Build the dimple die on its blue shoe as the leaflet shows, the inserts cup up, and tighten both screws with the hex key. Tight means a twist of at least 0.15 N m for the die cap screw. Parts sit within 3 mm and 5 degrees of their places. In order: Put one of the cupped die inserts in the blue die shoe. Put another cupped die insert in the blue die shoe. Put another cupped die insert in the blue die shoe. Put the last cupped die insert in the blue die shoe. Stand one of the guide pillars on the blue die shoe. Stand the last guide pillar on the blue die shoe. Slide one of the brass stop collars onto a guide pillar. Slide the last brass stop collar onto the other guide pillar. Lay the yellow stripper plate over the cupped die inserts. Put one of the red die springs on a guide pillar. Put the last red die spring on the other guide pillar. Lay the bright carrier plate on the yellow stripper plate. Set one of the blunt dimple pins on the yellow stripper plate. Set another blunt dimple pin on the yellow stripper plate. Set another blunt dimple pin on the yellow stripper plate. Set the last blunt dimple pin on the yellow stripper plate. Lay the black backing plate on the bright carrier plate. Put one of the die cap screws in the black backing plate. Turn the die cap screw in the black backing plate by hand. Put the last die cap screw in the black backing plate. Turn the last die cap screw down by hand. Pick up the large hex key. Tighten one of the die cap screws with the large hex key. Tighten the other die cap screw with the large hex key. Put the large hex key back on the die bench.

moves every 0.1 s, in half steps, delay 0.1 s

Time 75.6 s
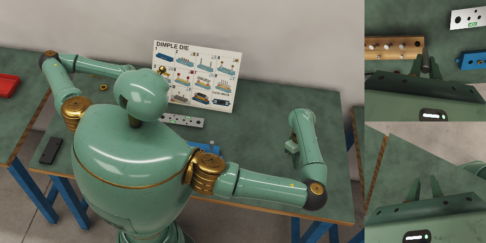C552 R617791423516593467411499454027e600738369 L455802499500600500587500451019e382733510

L586498435500496500500
L586500435500496498500
L588498436500496498500
L588498436498496498500
L588498436498496498500
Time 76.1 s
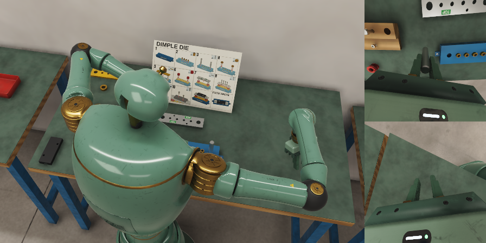C552 R617791423516593467411499454027e600738369 L475802484499600500589501453019e412732518

L586502435500496498500
L577514442500496500500
L566528453
L539536472498498498500
L516538488
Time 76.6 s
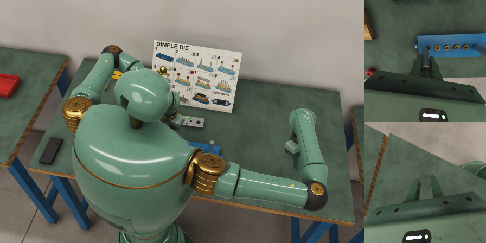C552 R618791423516593467411499454027e600738369 L493807471499600500590501456019e438736516

L502524496
hold
L500498500
hold
hold
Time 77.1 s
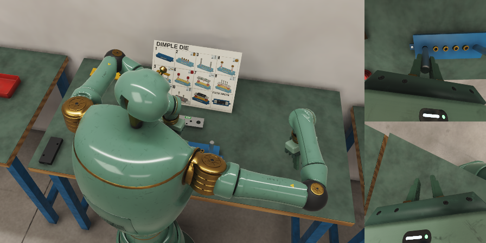C552 R617791423516593467411499454027e600738369 L493811470500600500590500456019e438739515

hold
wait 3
L500504500502500500500
L500510500
L498512500
L498510500
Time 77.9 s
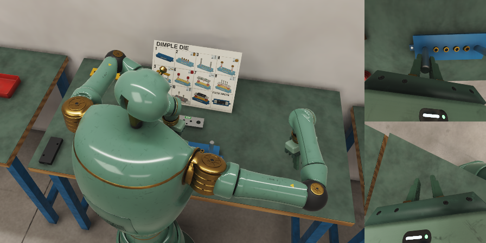C552 R617791423516593467411499454027e600738369 L493813470500600500590500456019e438740515

L498508500
L500508500
L500506500
hold
hold
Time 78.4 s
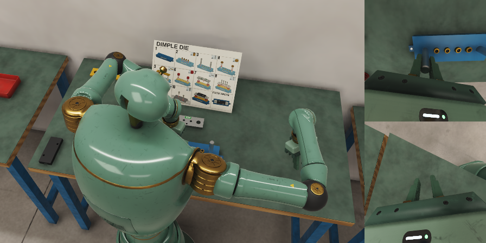C552 R617791423516593467411499454027e600738369 L493815470500600500590500456019e438742515

hold
L500506500
L500514500
L500516500
L500512500
hold
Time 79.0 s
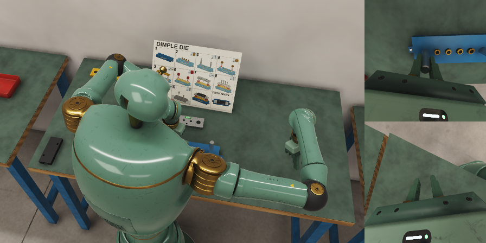C552 R617791423516593467411499454027e600738369 L493818470500600500590500456019e438744514

hold
L498502500500500500510
hold
L500500500
hold
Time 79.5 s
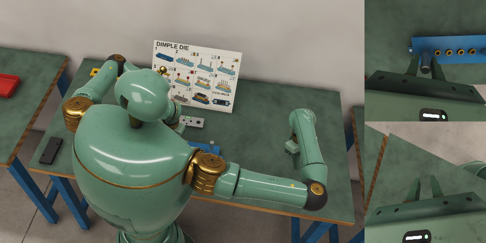C552 R617791423516593467411499454027e600738369 L493818470500600500590500456029e438744514

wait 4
L498498498
hold
hold
L498500500
hold
L498494500
L500470500
L500440500
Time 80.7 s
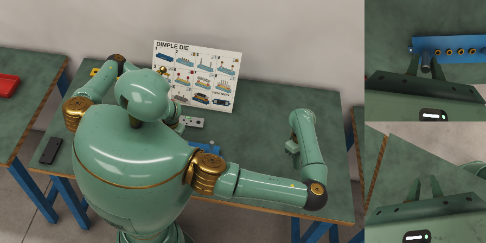C552 R617791423516593467411499454027e600738369 L493816470500600500590500456029e438742515

L493420505500498500500
L484418514500496500523
L461448540500490500500
L436488565500482500500
L425514578500480500500
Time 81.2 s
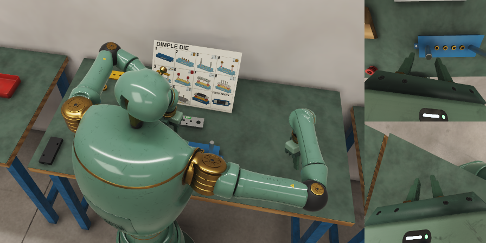C552 R618791423516593467411499454027e600738369 L485801479500600501593500463052e426730518

L423520578500480502500
L423522578500480502500
L425524578500478500500
L425524578500478500500
L423522578500480502500
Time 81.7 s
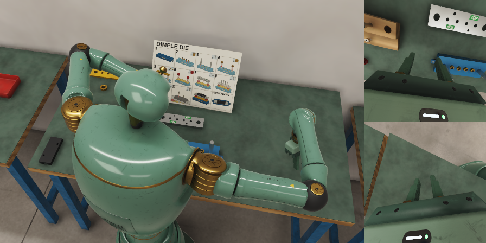C552 R617791423516593467411499454027e600738369 L468807497501600500598499479052e397734516

L424522580502480502500
L425522578502480500500
L425522578502480500500
L425522578500480500500
L427522578500478500500
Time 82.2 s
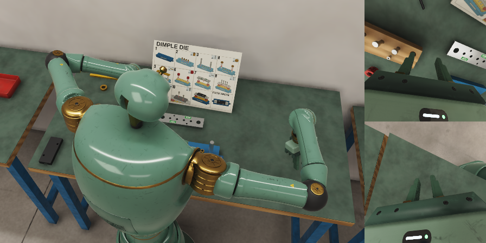C552 R617791423516593467411499454027e600738369 L448813519500600500600500498052e378736508

L427522578502478500500
L425522578502480502500
L425522578500480502500
L427522578500478500500
L424522580502480500500
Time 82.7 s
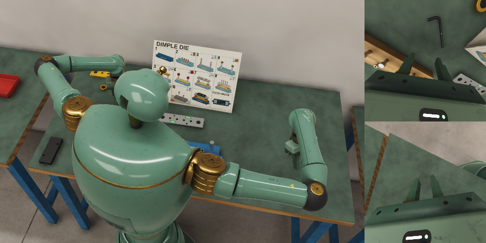C552 R617791423516593467411499454027e600738369 L427820542500600499598501519052e371738503

L425522578502480500500
L427522578502480500500
L431520575502480500500
L438518569502482500500
L449514555502486500500e522508515
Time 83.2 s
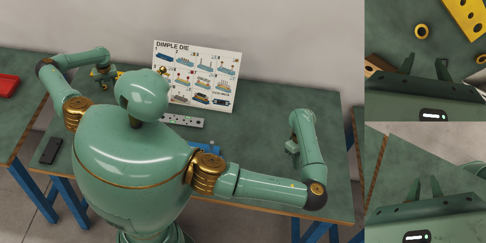C552 R617791423516593467411499454027e600738369 L408825562500600499593500536052e374741505

L465510538502490500500
L484504520
hold
hold
hold
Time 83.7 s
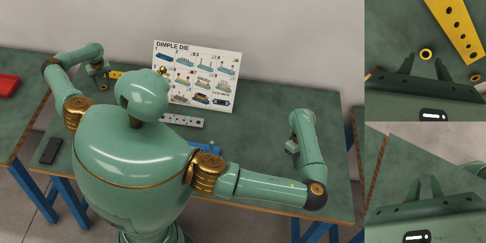C552 R617791423516593467411499454027e600738369 L403827567500600500592500540052e376742506

hold
hold
hold
hold
L500500500
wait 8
L500518500
L500536500
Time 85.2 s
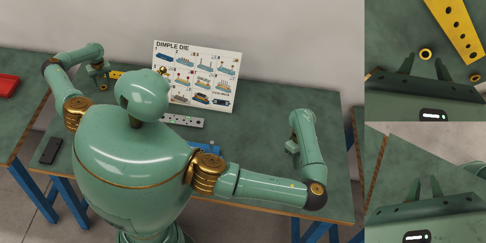C552 R617791423516593467411499454027e600738369 L404828567500600500592500540052e377743507

L500540500
L500528500
L500514500
hold
L500500500
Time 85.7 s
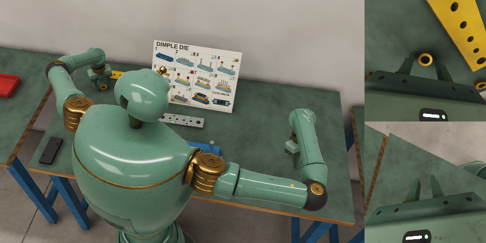C552 R617791423516593467411499454027e600738369 L404835567500600500592500540052e380746507

L500500498500498500460
L500500498500500500460
L498498500500500500462
L498498500
hold
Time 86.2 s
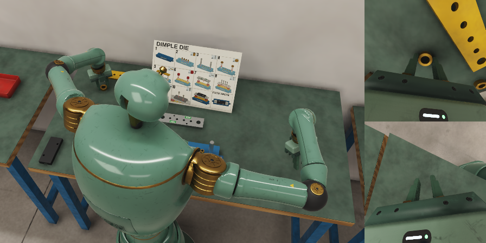C552 R617791423516593467411499454027e600738369 L404835567500600500591500541035e380746507

hold
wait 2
L509470495
L519444488500496500500
L548444469500490500500
L574460452498486500500
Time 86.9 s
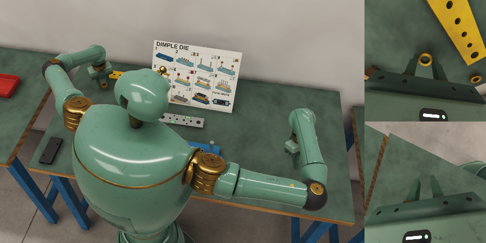C552 R617791423516593467411499454027e600738369 L411826563500600500589500545035e376742506

L589474442498482500500e502478504
L593480440498482500500
L595482441500482500500
L596484439500482500500
L593484440498482500500
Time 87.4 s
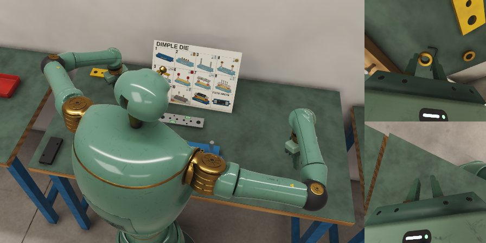C552 R617791423516593467411499454027e600738369 L432821549499600501582500558035e379738508

L593482440498482500500
L593482440498482500500e546488523
L593482440500482498500
L593482440500482498500
L593482440500482500500
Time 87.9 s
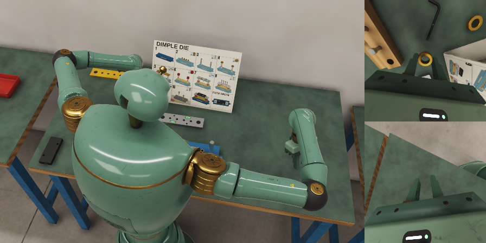C552 R617791423516593467411499454027e600738369 L459816531499600500570500572035e391736514

L593482440498482500500
L593482440498482500500
L591482442500482500500
L591484442500482498500e589486510
L593484440500482498500e588482506
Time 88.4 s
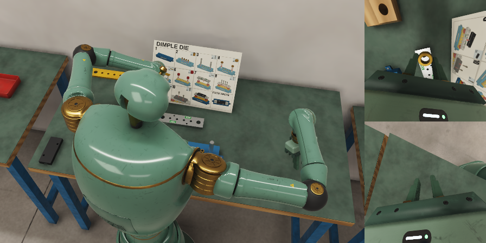C552 R617791423516593467411499454027e600738369 L481813517499600500558500581035e412734518

L593482440500482500500
L591482440500482500500
L591480442500482498500
L587482444498484498500
L580484449500484498500
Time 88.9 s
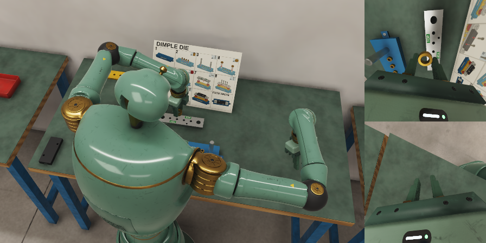C552 R617791423516593467411499454027e600738369 L507808500499600500543501590035e437730516

L563488459500488498500
L544490471500492500500
L522494484
hold
hold
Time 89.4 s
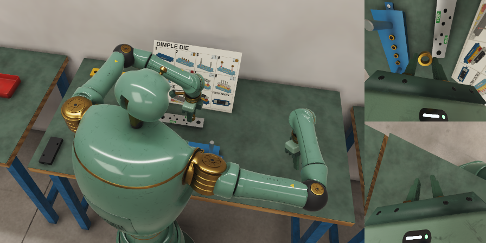C552 R617791423516593467411499454027e600738369 L515806495499600500538500593035e448729512

hold
hold
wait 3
B499502496
B496508483
B491516466
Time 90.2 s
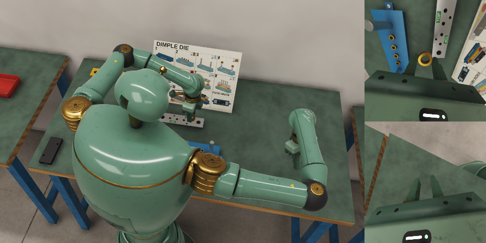C552 R617791420515593467410499456027e598738366 L516807494499600500540501592035e449729513

B487524451
B484530440
L496498500 B483533434
B483532435
B485529441
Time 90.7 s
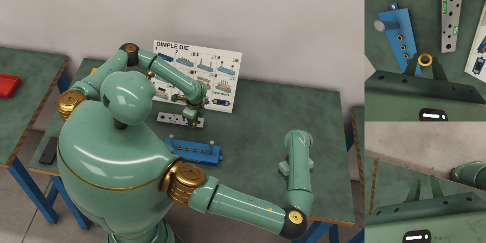C552 R600791388508593465403499476027e571738339 L517806482499600500558500581035e456729514

B488523453
B492515469
hold
hold
B500500500
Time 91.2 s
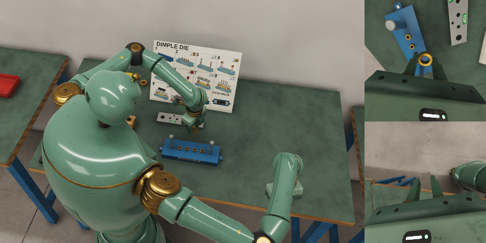C552 R590791375505593464401499485027e557738330 L517806477499600500566500575035e459729515

hold
hold
hold
hold
hold
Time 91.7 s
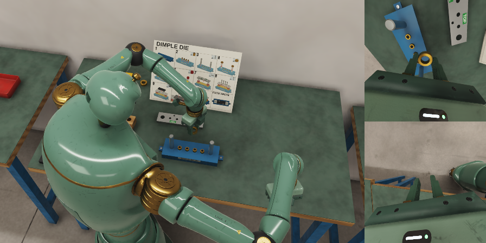C552 R590791375504593464401499485027e556738330 L517807477499600500566500575035e459729515

L518492486500492500500
L538484468500484500500
L558478454500478500500
L565474447500474498500
L564474449500474498500
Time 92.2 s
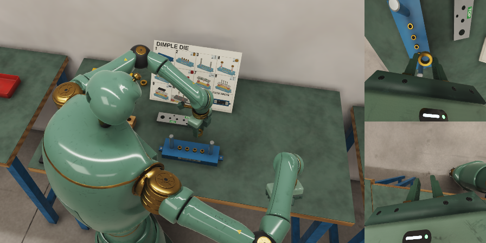C552 R591791375505593464401499485027e557738330 L526804470498600500556501583035e468727505

L555482456500478498500
L535502472500486498500
L518518488500494498500
L504516496
hold
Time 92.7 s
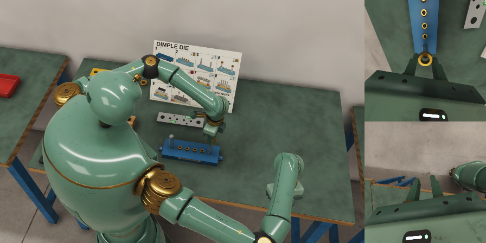C552 R591791375504593464401499485027e557738330 L536803462499600500544500590035e474729496

hold
hold
hold
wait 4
L500506500500498502500
L500512500502498504500
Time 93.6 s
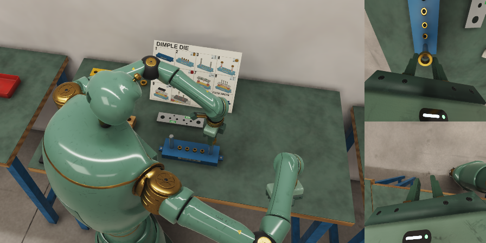C552 R590791375504593464401499485027e556738330 L536804462499600500544500590035e475730495

L500514500
L500512500
L498510500
L498510500
hold
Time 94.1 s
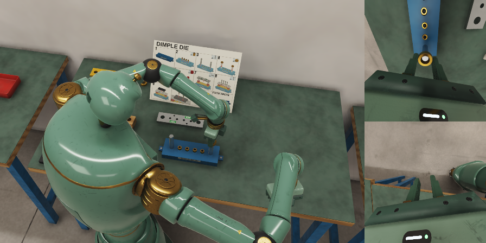C552 R590791375504593464401499485027e556738330 L536807462497600501543500590035e475732494

hold
hold
L498520500
L498544500
L500556500
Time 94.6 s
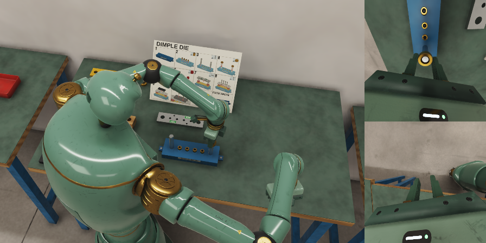C552 R590791375505593464401499485027e556738330 L536811462497600501543500590035e475735494

L500556500
L498554500
L498550500
L500540498
L500526500
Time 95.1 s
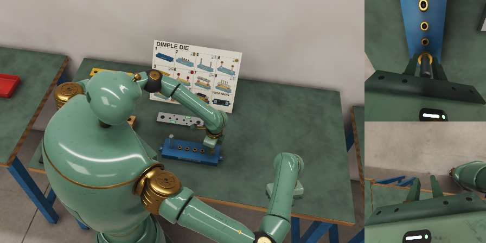C552 R590791375505593464401499485027e556738330 L536825462497600501543501590035e476745490

L500512500
hold
hold
hold
L498502500500500500510
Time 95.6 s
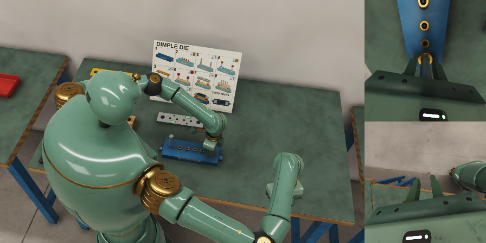C552 R590791375505593464401499485027e556738330 L536827462498600501544500590035e476746490

L498500500500500500509
L500498500
hold
hold
hold
hold
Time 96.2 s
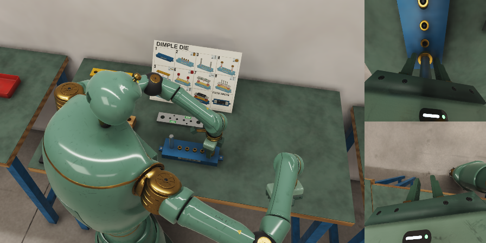C552 R590791375504593464401499485027e557738330 L536827462498600501544500590044e476746490

hold
L498466500e501472508
L496432502e498448520
L489406509e490432533
L476400517500498500508e481430544
L454412535500496500500e465430560
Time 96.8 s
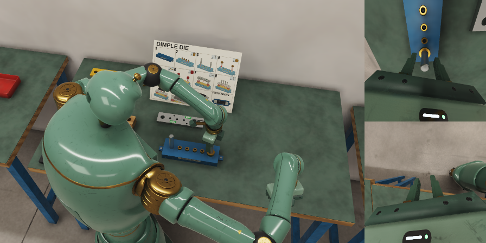C552 R591791375504593464401499485027e556738330 L533808464499600501543499590052e474733497

L432434550498494502500e447438572
L416458561498492502500
L410474568500492502500
L409484572500492502500
L413484574500492502500
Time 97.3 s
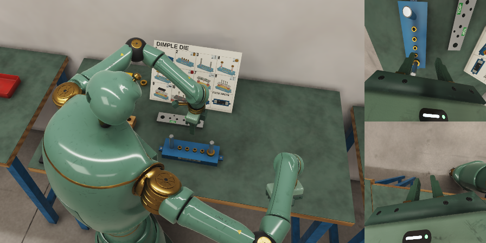C552 R590791375504593464401499485027e556738330 L513800480499600501537500593052e456721517

L416486579500492502500
L418486581500492502500
L420486583500492502500
L423484588500492500500
L427486590500492500500
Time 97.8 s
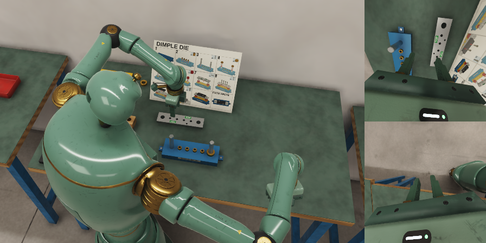C552 R590791375504593464401499485027e556738330 L491795504499600500530500596052e430718530

L431486593500492502500
L435486595502492502500
L438488598502492502500
L440488600500492500500
L442488600500492500500
